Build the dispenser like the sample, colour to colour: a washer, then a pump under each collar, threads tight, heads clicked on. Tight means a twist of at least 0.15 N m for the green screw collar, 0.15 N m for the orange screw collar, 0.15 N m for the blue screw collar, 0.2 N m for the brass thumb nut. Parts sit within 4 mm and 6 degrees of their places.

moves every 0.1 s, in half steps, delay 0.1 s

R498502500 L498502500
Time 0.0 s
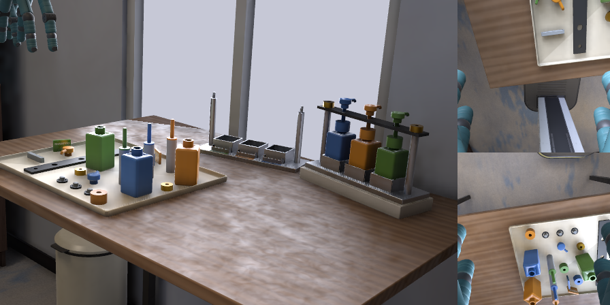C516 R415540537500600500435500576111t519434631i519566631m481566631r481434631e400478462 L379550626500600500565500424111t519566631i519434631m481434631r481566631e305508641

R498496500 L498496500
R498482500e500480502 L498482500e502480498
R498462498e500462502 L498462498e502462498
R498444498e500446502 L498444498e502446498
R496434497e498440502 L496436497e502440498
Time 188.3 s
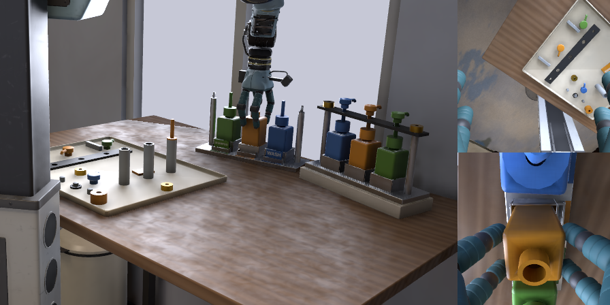C516 R524600656500600500454500411044t519470630i519531631m481530631r481470631e515510588 L384510648500600500600500492111t519566631i519434631m481434631r481566631e320468606

hold
hold
hold
hold
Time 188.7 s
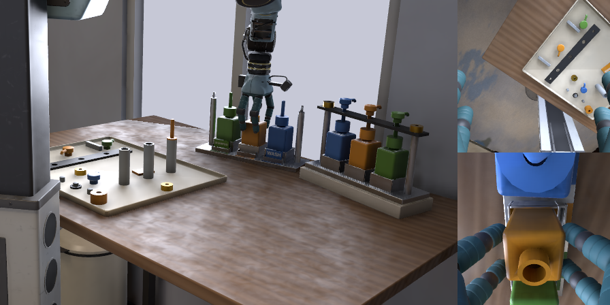C516 R524601656500600500454500411044t519470630i519531631m481530631r481470631e515510588 L384510648500600500600500492111t519566631i519434631m481434631r481566631e320468606

Rt500512498i500479495m500479495r500520495
Rt500501502i500492501m500493501r500506501
Rt500482504i500509504m500510504r500490504
Rt500469501i500526502m500527502r500473502
Rt500471499i500531499m500531499r500470499
hold
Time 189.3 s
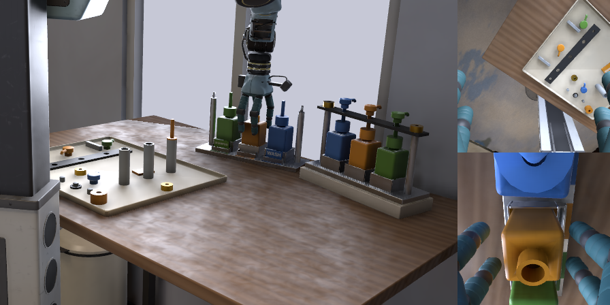C516 R524601656500600500454500411091t519443633i519550634m481550634r481449634e515510588 L384510648500600500600500492111t519566631i519434631m481434631r481566631e320468606

Rt500491498i500516497m500516497r500485497
hold
hold
R497470495500498500500t500511500i500489500m500489500r500511500
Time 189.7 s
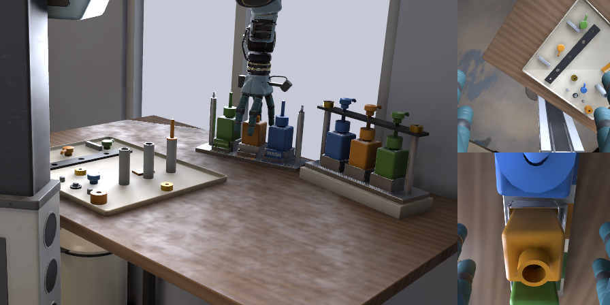C516 R524601656500600500454500411111t519435631i519566631m481566631r481435631e515510588 L384510648500600500600500492111t519566631i519434631m481434631r481566631e320468606

R489440490500496500500i500488500m500488500r500512500
R472406475498488502500t500510499i500489499m500489499r500511499
R448390455496478501500t500510499i500490499m500490499r500510499
R420396431493466503500t500511498i500489499m500489499r500511498
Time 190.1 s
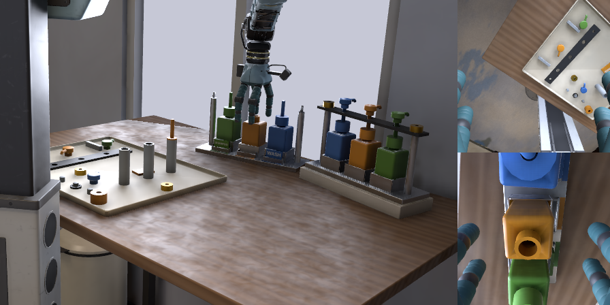C516 R521590653500600500459499409087t519448631i519552631m481553631r481448631e522503583 L384510648500600500600500492111t519566631i519434631m481434631r481566631e320468606

R396416413493456505500t500512492i500488493m500488494r500512492
R380448400493448507500t500515485i500487487m500487487r500514486e539462447
R373474395493444509500t500515484i500483483m500483483r500516484
R369498390491442509500t500512487i500486485m500486485r500513486
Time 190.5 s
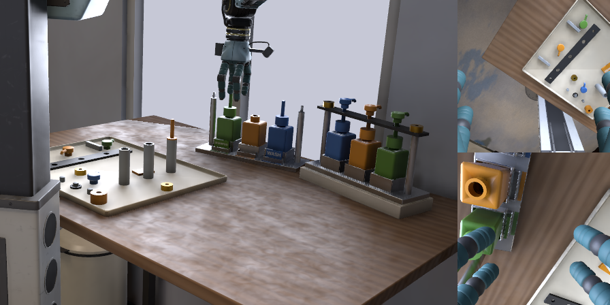C516 R504579639498600497483497401052t519467618i519536621m481536621r481465620e530495574 L384510648500600500600500492111t519566631i519434631m481434631r481566631e320468606

R367512390490442511500t500508492i500490489m500490489r500510490
R368524388490442511500t500503497i500497496m500496496r500504496
R368532388492444513500t500502498i500498497m500498497r500502497
R369538390492444513500t500501500i500499500m500499500r500501500
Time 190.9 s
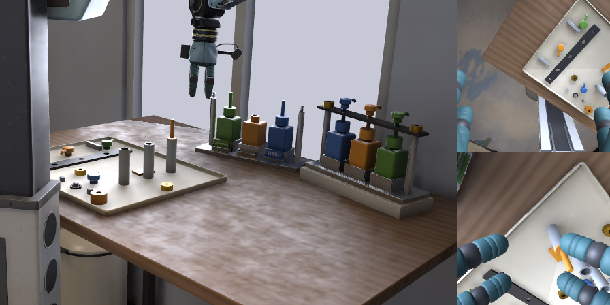C516 R484582622496600491515492401036t519474610i519527611m481527611r481474611e530496573 L384510648500600500600500492111t519566631i519434631m481434631r481566631e320468606

R369544392494444513500t500504498i500494498m500494498r500506498e479520533
R371550393494444513500t500501499i500497499m500497499r500502499e469524546
R371554393496446514500t500504497i500493496m500493496r500507496
R373558393496446514500t500498500i500502499m500502499r500498499
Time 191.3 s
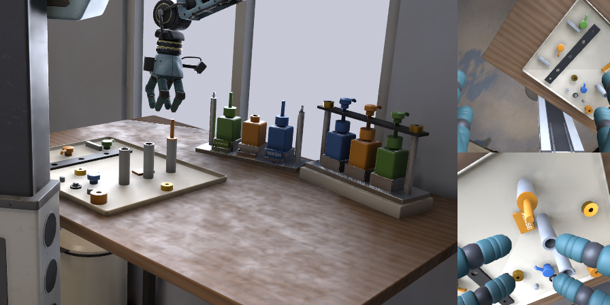C516 R463589606493599487544491411028t519477609i519522609m481522609r481478609e526500579 L384510648500600500600500492111t519566631i519434631m481434631r481566631e320468606

R375560395496446515500t500498501i500503500r500497500
R377564396496446515500
R379568396498448516500i500502501r500498501
R380572398498450516500
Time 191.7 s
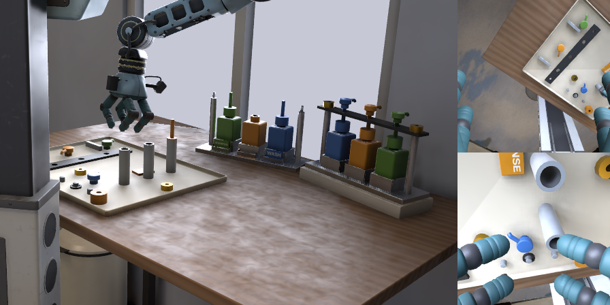C516 R444598589490598482568493427033t519475609i519525609m481525609r481475609e516509588 L383510648500600500600500492111t519566631i519434631m481434631r481566631e320468606

R386574403498452516500
R402570418498460514500e412566531
R425560438500470512500
R454542460501482508500
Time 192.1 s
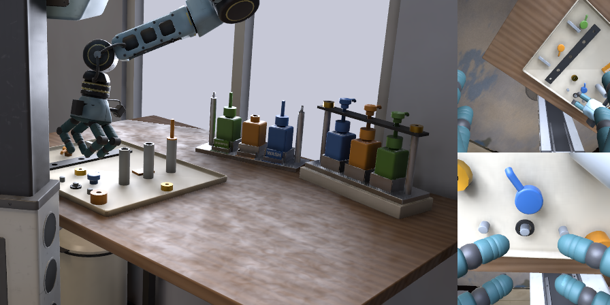C516 R428609576488597478584498445033t519475609i519525609m481525609r481475609e502521593 L383510648500600500600500492111t519566631i519434631m481434631r481566631e320468606

hold
hold
hold
hold
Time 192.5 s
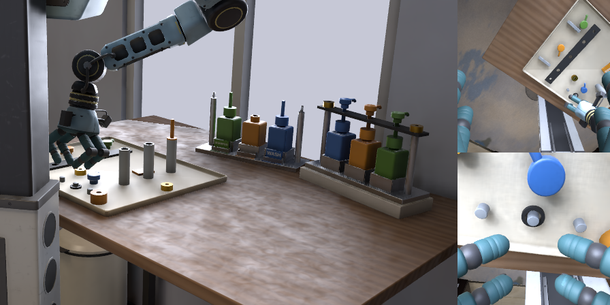C516 R425612574487597478586500449033t519475609i519525609m481525609r481475609e499523594 L383510648500600500600500492111t519566631i519434631m481434631r481566631e320468606

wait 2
R499520494
R495536491
R494550487
R494552487
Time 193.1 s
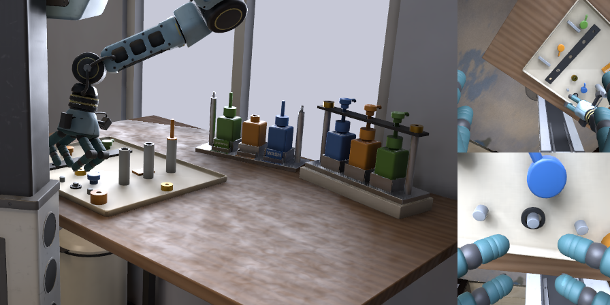C516 R425615573487597478586500448033t519475609i519525609m481525609r481475609e497526593 L383510648500600500600500492111t519566631i519434631m481434631r481566631e320468606

R494546489
R495536491
R497524493
hold
